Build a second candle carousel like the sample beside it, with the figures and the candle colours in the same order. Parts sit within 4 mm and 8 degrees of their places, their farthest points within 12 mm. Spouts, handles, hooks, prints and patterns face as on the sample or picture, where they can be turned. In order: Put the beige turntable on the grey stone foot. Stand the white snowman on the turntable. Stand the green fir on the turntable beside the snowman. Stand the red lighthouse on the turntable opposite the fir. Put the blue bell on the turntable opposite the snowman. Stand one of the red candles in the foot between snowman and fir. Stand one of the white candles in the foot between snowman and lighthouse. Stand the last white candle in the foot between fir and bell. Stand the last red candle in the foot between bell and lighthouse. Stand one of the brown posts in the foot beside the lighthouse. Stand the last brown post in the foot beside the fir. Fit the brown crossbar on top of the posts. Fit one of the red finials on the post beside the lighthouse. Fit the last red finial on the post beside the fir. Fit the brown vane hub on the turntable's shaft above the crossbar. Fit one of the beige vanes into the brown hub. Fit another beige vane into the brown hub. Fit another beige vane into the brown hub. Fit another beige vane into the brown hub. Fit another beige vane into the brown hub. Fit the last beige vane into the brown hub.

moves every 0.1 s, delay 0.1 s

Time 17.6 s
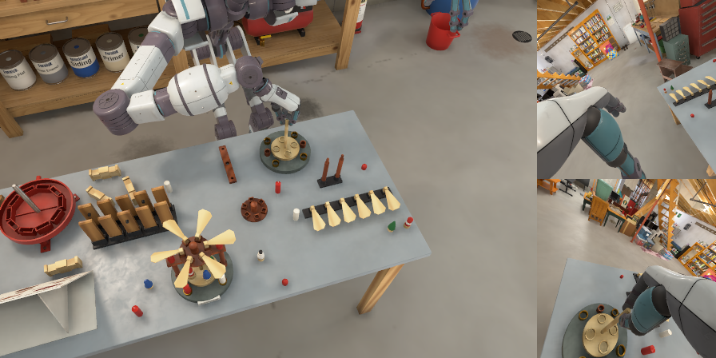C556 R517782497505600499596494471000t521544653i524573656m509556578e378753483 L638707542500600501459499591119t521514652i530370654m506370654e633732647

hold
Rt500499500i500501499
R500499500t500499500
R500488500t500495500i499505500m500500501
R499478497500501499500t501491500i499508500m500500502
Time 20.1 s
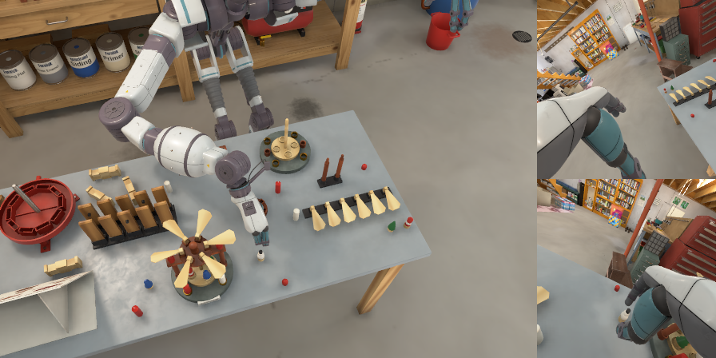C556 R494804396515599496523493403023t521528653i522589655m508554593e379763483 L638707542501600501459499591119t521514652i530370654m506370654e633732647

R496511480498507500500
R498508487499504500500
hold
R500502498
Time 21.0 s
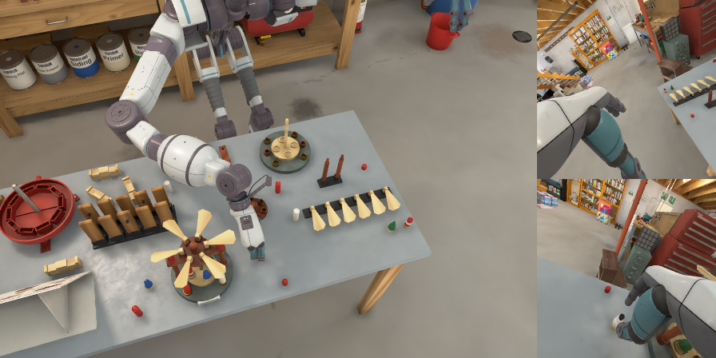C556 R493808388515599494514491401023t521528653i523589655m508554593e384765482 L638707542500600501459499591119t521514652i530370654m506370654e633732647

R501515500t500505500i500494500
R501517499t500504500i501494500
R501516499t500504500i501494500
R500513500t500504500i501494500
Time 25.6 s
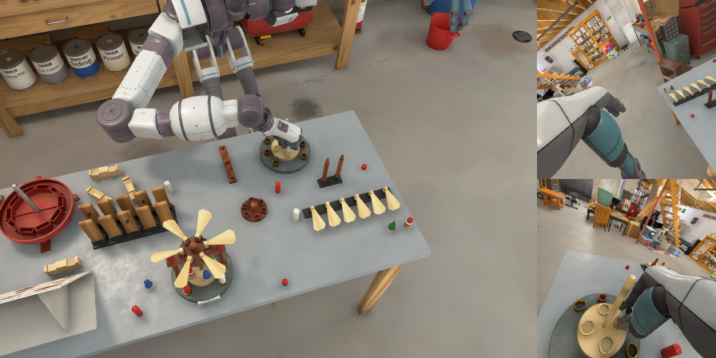C556 R520806489509599513596494474003t521540653i524571655m509556579e375767485 L638707542500600501459499591119t521514652i530370654m506370654e633732647

R500505500
hold
hold
hold
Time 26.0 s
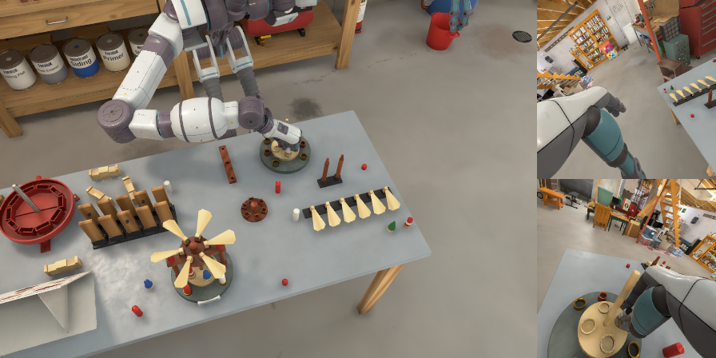C556 R520808489509599513596494473003t522540653i524571655m509556579e375768485 L638707542500600501459499591119t521514652i530370654m506370654e633732647

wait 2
R500501500t501504499i501496499
Rt499500500i500499500
Rt500499500i500501500
Rt500499500
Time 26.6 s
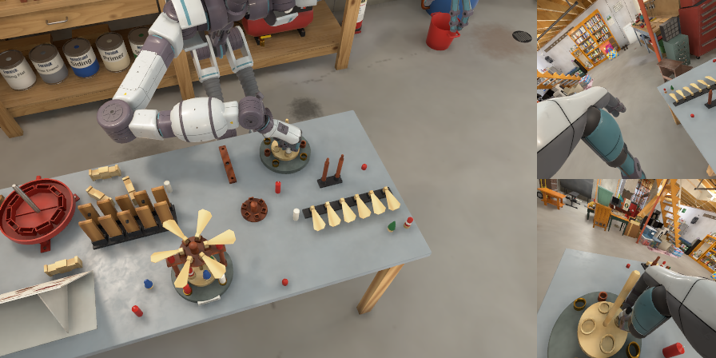C556 R520808489509599513596494474003t522540653i524572655m509556579e375768485 L638707542500600501459499591119t521514652i530370654m506370654e633732647

R500502500i500501500
R500499500t501499500i500501500
R500488500t500495500i499505500m500500501
R501476499t500490500i498512499m500501504
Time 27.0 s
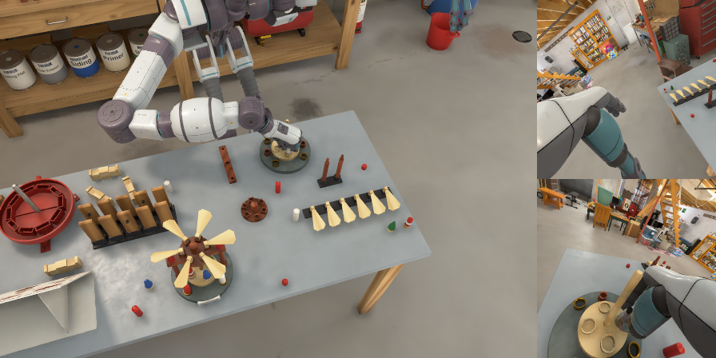C556 R520808489509599513596494474006t521538653i524574655m509556579e375768485 L638707542500600501459499591119t521514652i530370654m506370654e633732647

R506469494501502500500t500489500i498514500m500500506e508484495
R514471488502504500500t500490500i498513500m500499510e515483492
R525471478503507499500t500495500i499507500
R533473471504510499500m500501504
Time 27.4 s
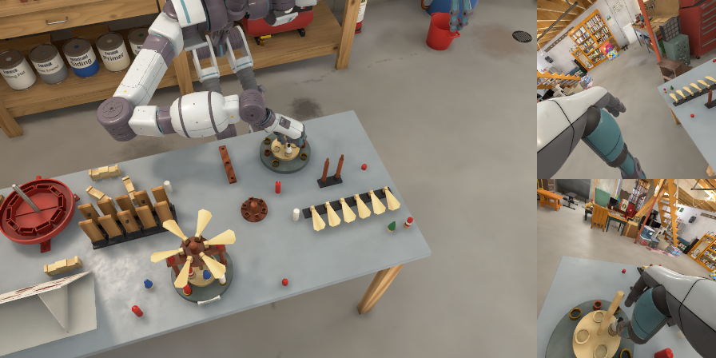C556 R522797486510599514595494471023t522528653i522587655m509555585e378762483 L638706542501600501459499591119t521514652i530370654m506370654e633732647

R539470465505512498500m500500503
R541471463505513498500
R541476462505513497500m500499503e540488491
R542482462504513497500
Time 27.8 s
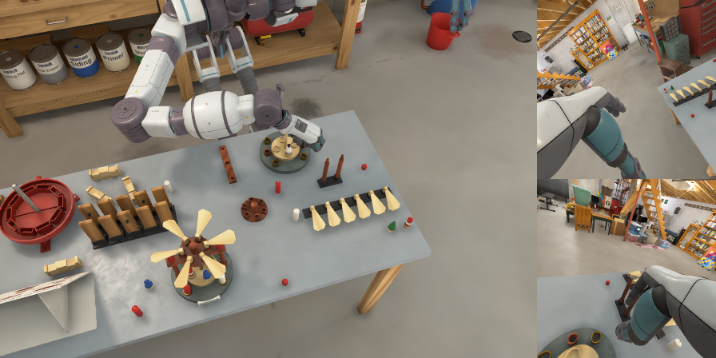C556 R537786473514597519590495456027t521525653i522590654m509555591e393759479 L638707542501600501459499591119t521514652i530370654m506370654e633732647

R544490460504514496500
R546499459504514496500
R546510458504515496500e542504498
R545519459504515495500e540508500
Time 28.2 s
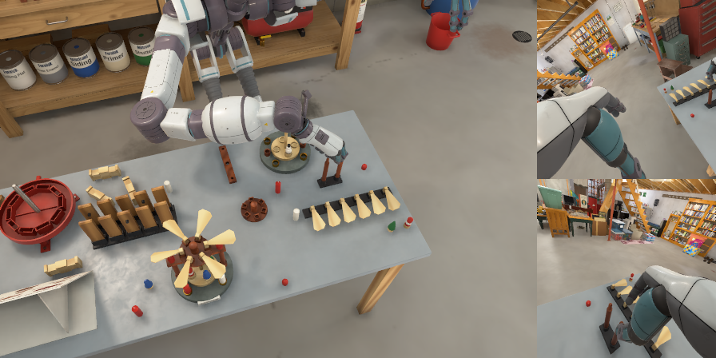C556 R555781458522595523580496441027t521525653i522590654m509554592e410757476 L638707542501600501459499591119t521514652i530370654m506370654e633732647

R543525461503514495500e540512502
R543528461503514495500e541515504
R543528461502514495500e543515506
R543529461502514495500e544514508
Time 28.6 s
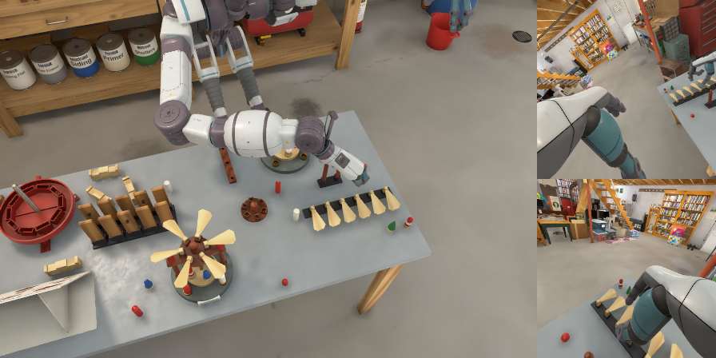C556 R573789442532592524567496426027t521525653i522590654m509554592e427760477 L638707542501600501459499591119t521514652i530370654m506370654e633732647

R543528462502514494500e546514510
R542528463502514494500e548512512
R538525467501513495500
R533521470501512496500
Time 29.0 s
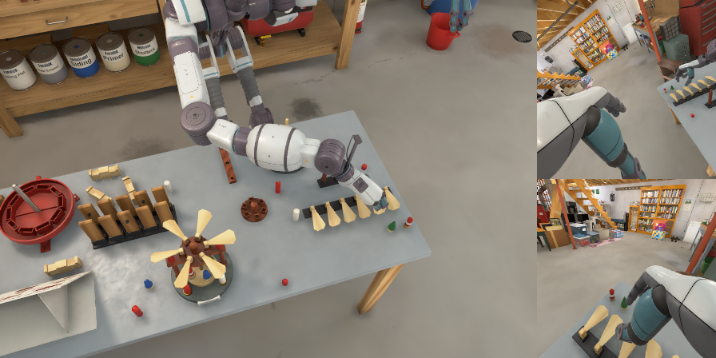C556 R591800426542588522553496415027t521525653i522590654m509554592e447765481 L638707542501600501459499591119t521514652i530370654m506370654e633732647

R527518476500510496500
R521515481500508497500
R514511487499505498500
R509507491499504498500
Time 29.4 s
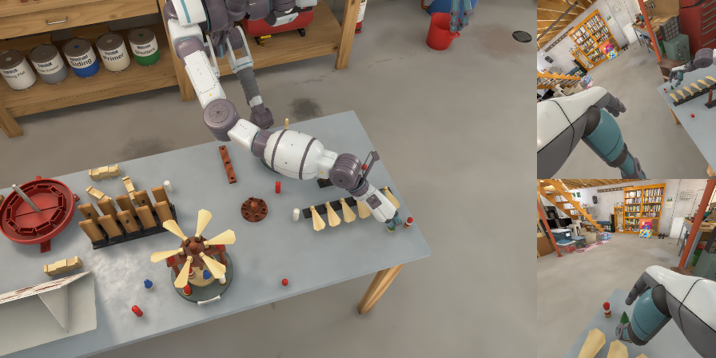C556 R602806416549585519541496409027t521525653i522590654m509554592e464768486 L638707542501600501459499591119t521514652i530370654m506370654e633732647

R504504495
hold
hold
hold
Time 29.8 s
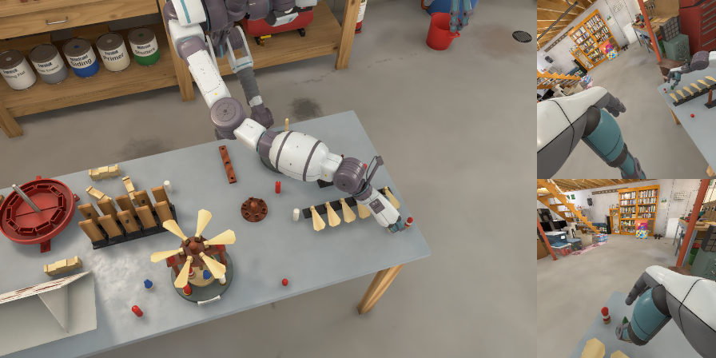C556 R605808413551584516538495408027t521525653i522590654m509554592e467768488 L638707542501600501459499591119t521514652i530370654m506370654e633732647

hold
R501507500t500504500i500497500
R501514500t500505500i501496500
R501522500t500505500
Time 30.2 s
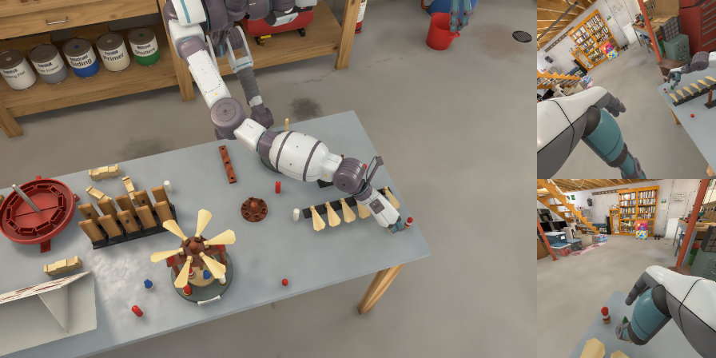C556 R605810414551584516538495408024t521527653i522589655m509554592e468768488 L638707542500600501459499591119t521514652i530370654m506370654e633732647

R501523499t500504500i501496500
R500523499t500504500i500496500e504507503
R500519500t500504500i500496500
R499512500t500504500i500496500
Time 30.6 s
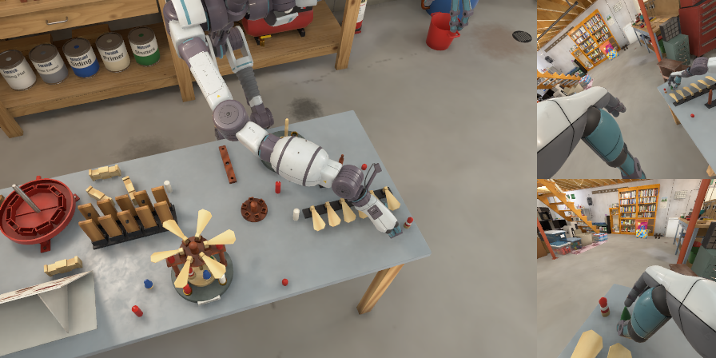C556 R605819413551584516538495408017t522532653i523585655m509554592e469772490 L638707542500600501459499591119t521514652i530370654m506370654e633732647

R500508500t500504500i500496500
Rt499504500i500496500
Rt499504500i500496500
Rt500504500i501496500
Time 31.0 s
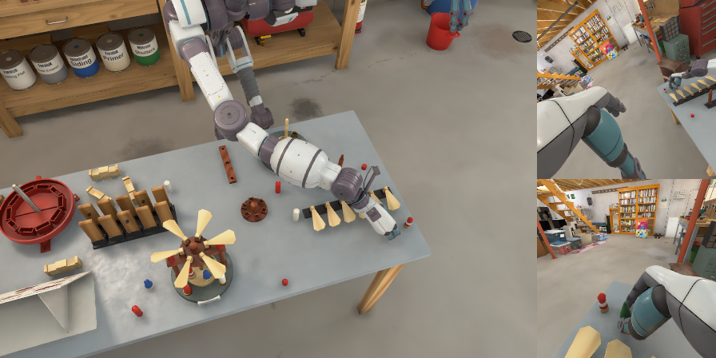C556 R605821413551584516538495408010t521537653i523580655m509554592e470774491 L638707542500600501459499591119t521514652i530370654m506370654e633732647

Rt500504500i500496500
Rt500501500i500499500
R499498500t500504499i500496499m500500499
R494490501t501508498i501493498m500499496
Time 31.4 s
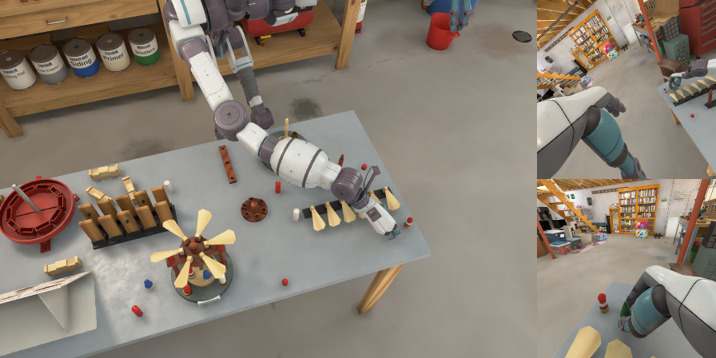C556 R605821413551584516538495408007t521539654i523578655m509554593e470774491 L638707542500600501459499591119t521514652i530370654m506370654e633732647

R487480502t501510497i501490497
R472474504500499500500m500500496
R458474508t501511497i502489497m500500496
R446475511500498500500t501511497m500500496e430496477
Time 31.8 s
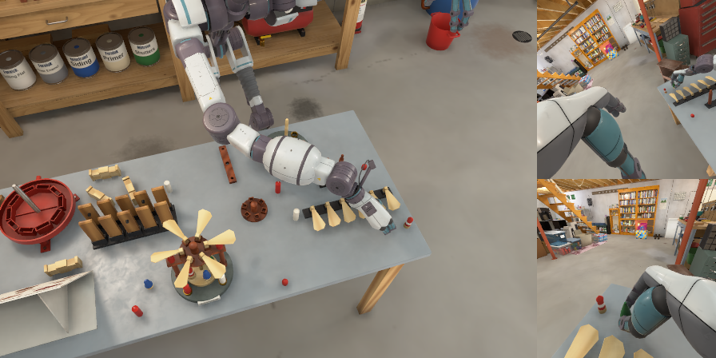C556 R598814415551585516538494408005t521540653i524577655m509554588e461772486 L639707542500600501459499591119t521514652i530370654m506370654e633732647

R441477516m500500496e426496481
R438483520501498500500m500500496e426497486
R438490524502497501500
R439493527m500500496
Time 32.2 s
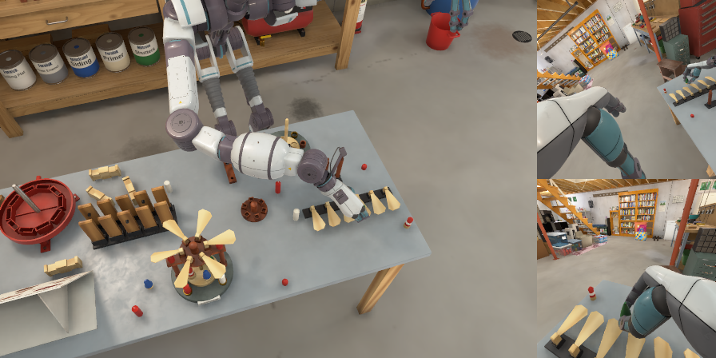C556 R574806422551585516539494408005t521540653i524576655m509554583e432771479 L638707542500600501459499591119t521514652i530370654m506370654e633732647

R440494530501497500500
R442495534501497500500e432500505
R443495537m500502498e436496507
R447494542502497501500e440495510
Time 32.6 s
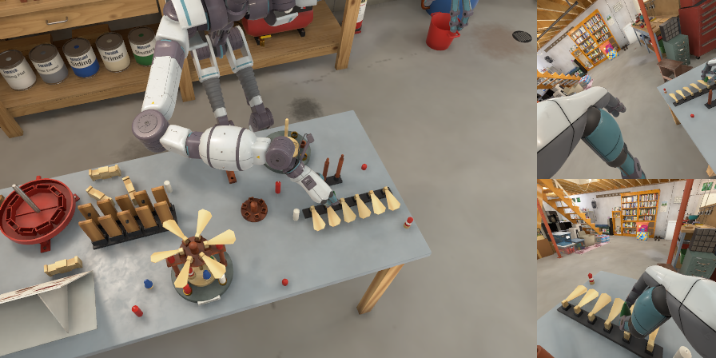C556 R551803434551584517541494409005t521540653i524576655m509554580e404773479 L638707542500600501459499591119t521514652i530370654m506370654e633732647

R450495545e443498513
R453495548501497501500e446497515
R455496550501497501500e450495516
R459494553e454494517
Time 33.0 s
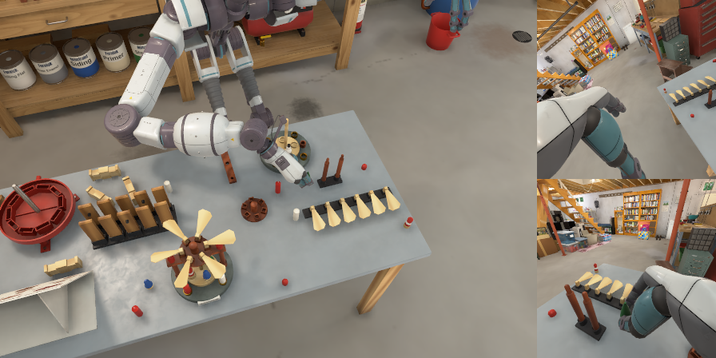C556 R531801453550585519544494410006t521540653i524576655m509556578e380772484 L638707542500600501459499591119t521514652i530370654m506370654e633732647

R462494555501498501500e458494517
R466495556501497501500e462496517
R469497556e467496516
R475503551e473497514
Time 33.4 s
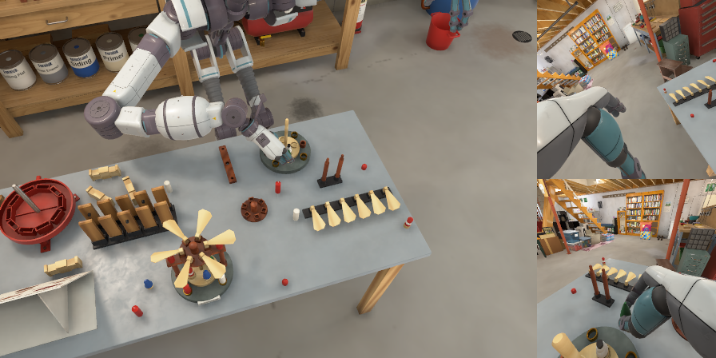C556 R516798475549585520546494411006t521540653i524576655m509556578e363770491 L638707542500600501459499591119t521514652i530370654m506370654e633732647

R480510544501498501500
R486518533
R491522523
R495519514501499500500
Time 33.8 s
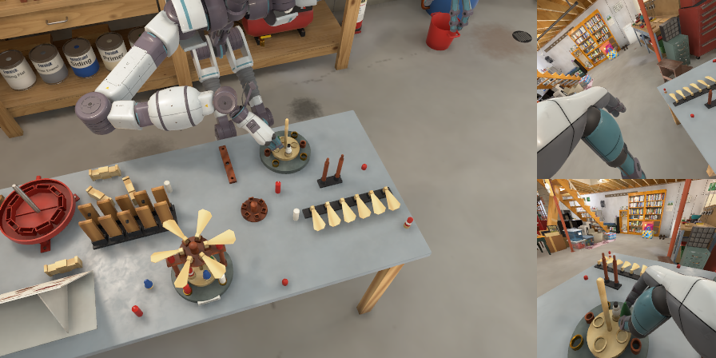C556 R508803491549585521547495412006t521540653i524576655m509556578e354770497 L638707542500600501459499591119t521514652i530370654m506370654e633732647

R497512509501499500500
R498506504
hold
hold
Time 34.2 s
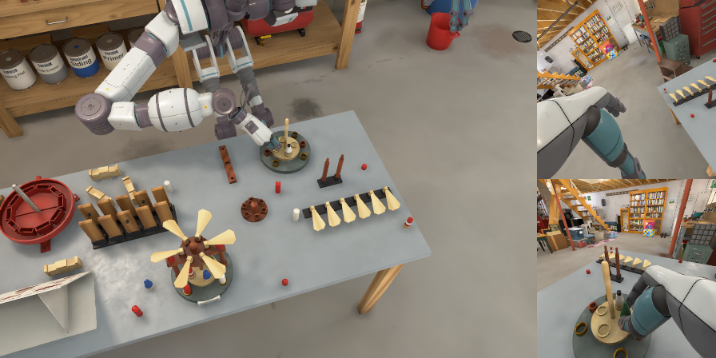C556 R507808494548585522548495412006t521540653i524576655m509556578e352773499 L638707542500600501459499591119t521514652i530370654m506370654e633732647

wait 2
R501505501
R501510501
R501511501
R500508500t502511497
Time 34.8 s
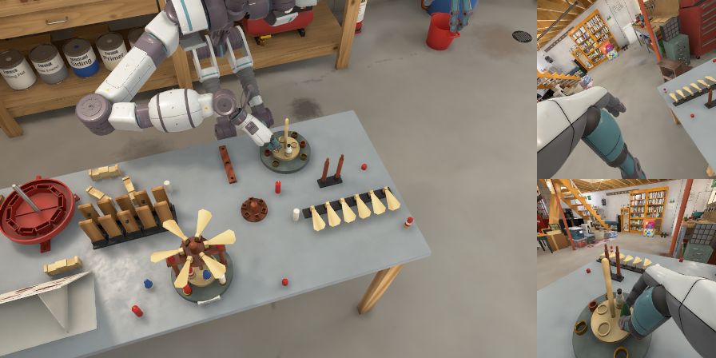C556 R507809495548585522548496412006t521540653i524576655m509556578e352774499 L638707542500600501459499591119t521514652i530370654m506370654e633732647

R500505500
R500505500
hold
hold
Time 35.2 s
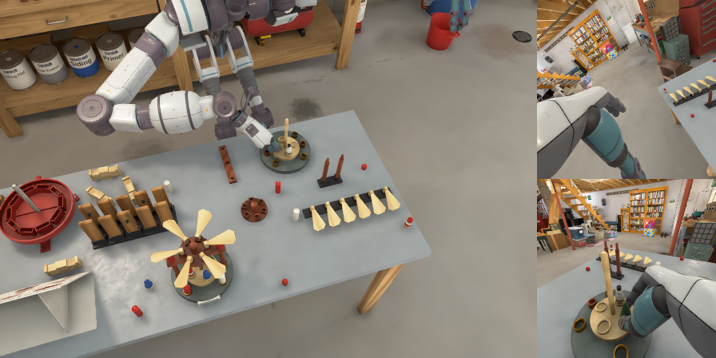C556 R507812495548585522548495412006t522540653i524576655m509556578e352775499 L638707542500600501459499591119t521514652i530370654m506370654e633732647

hold
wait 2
Lm500501500
Li497500500m500518500
Li495500500m501557481
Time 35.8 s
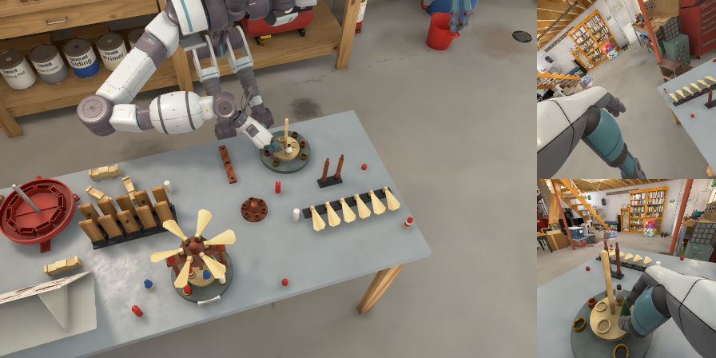C556 R507812495548585522548496412006t522540653i524576655m509556578e352776499 L638707542500600501459499591119t521514652i530370654m506370654e633732647

Li493500499m502567457
Li494500499m502553442
Lm502523456
hold
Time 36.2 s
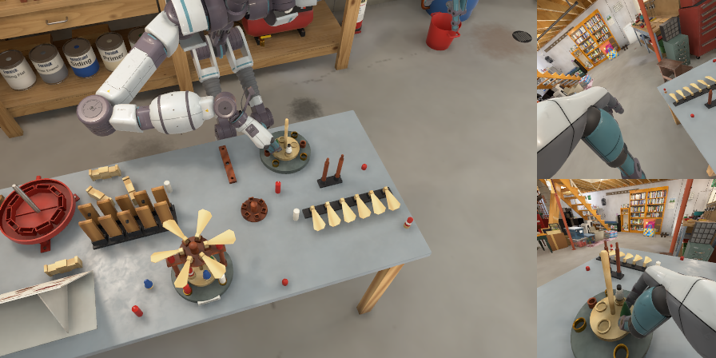C556 R507812495548585522548496412006t522540653i524576655m509556578e352776499 L638707542500600501459499591087t521514652i522371653m508443606e633732647

hold
hold
hold
R500501500t501508498i500493498 L499507488t500498501i500509502
Rt500502499i500498499 L497515474499500501500t500495501i500513502
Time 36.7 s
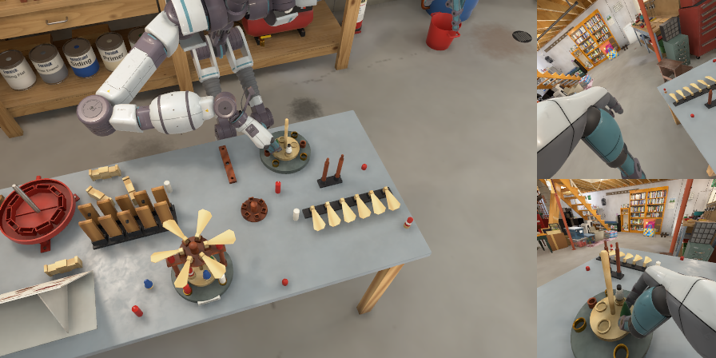C556 R507812495548585522548496412006t522540653i524576655m509556578e352776499 L638707542501600501459499591085t522514652i521371653m508446593e633732647

R501502499t500499500i500501500 L495525459t500492501i500514501e501502485
L494530451498500501500t500489501i500512500e501503482
R500501500t500499500i500501500 L493533446498500501500t500488501i500511500
R500499500t500499500i500501500 L493536444497500501500i500511500
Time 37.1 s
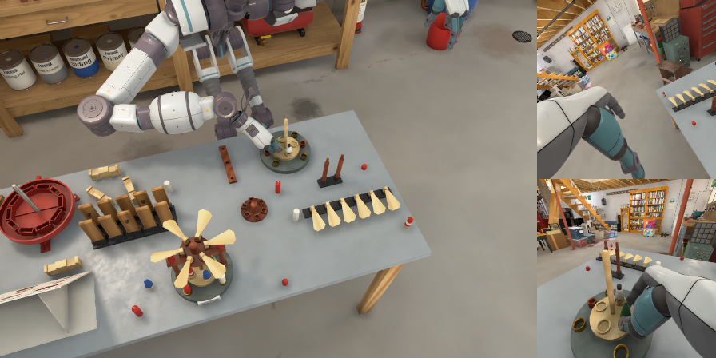C556 R507813495548585522548496412008t522539653i524578655m509556578e352776499 L636717526499600499460500591066t522503655i521388654m508446593e634733641

R500488500t500497500i500503500e501492498 L493538444497500501500t500495498i500511500
R500475499t500491500i499508500m500499505e502486496 L493539445497500501500t500494499i500511500
R498462498499500501500t500491500i499509500m500500507e501479494 L493539445497500501500t500492499i500511500
R495457496498500503500i499506500m500500507e501476493 L493540446497500501500t500490500i501511500
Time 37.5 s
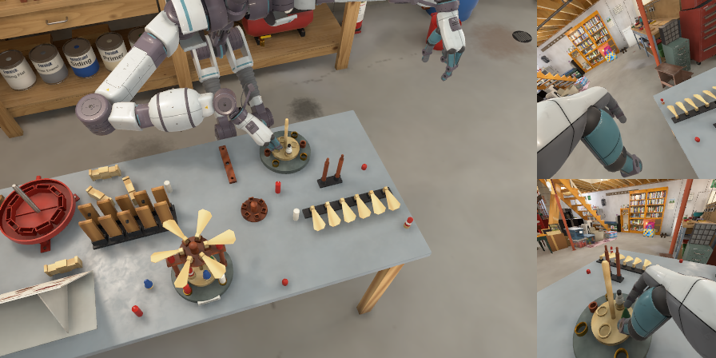C556 R507806495548585522548495412016t522533653i523583655m509555581e352773498 L633732503497600497460502591050t522495653i521402654m508446593e634737629

R488454488496500507500m500500507e498471494 L493541446497500501500t499489500i500505500
R480454480494499510500m500499506e496467497 L494542447t499488500i500504500
R474453474493499513500m500500503e496465498 L493542447498500501500t500488500
R471453472492500514500m500500503e499468498 L493543448497500501500t500489500
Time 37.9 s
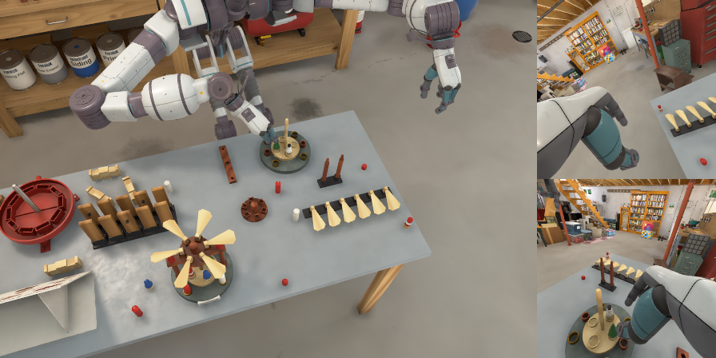C556 R501788489539590516549495413022t522529653i523587655m509555590e352762496 L630748482496600495460503591034t521482653i522409654m508446593e632742615

R470455471491500515500e501470498 L493544448497499501500t501494500i501508499m500500498
R471459471491500516500e499471498 L494545449497499501500t500502500i500501500m500499500
R472464472492500515500m500499502 L494545449t500501500
R475470474493500513500 L494546449497500501500t500497500i500502500m500500501
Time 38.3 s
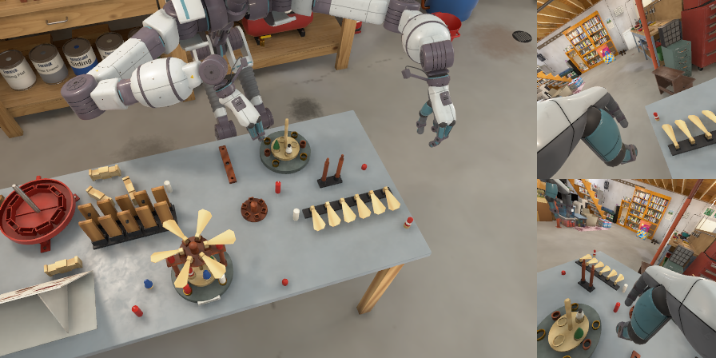C556 R488771477520598505549494413022t521529653i523587655m509555592e351750496 L627766461494599492459505591026t521476653i522413654m508446592e628748601

R479478479493500511500 L493546449t501484497i502514497m500500497
R483484483494500509500 L494546450497500500500t500498500i500499500m500501500e482519463
R488489488496500507500 L494547451497499500500m500500501e480518463
R492493492498500504500 L494547453497499501500e478519464
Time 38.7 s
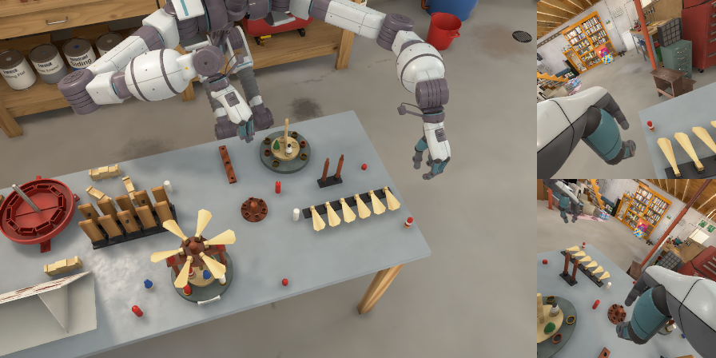C556 R479762468506600496550494414022t521529653i523587655m509554593e351743496 L624784440492599490460506591016t522468652i523418653m509446592e622756585

R497497496499500502500 L494544457t500503501e477517465
L495539462498500500500e478514470
R500500500 L496532469
L498525475498499500500
